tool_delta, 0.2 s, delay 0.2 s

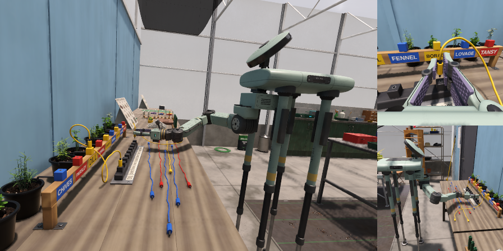R -291 252 1135, -100 2 6, 6 0 100, 12. Base. Camera 1174, 1 16 99, 100 -8 0

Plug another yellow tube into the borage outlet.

R487502501500498498488 B500500500
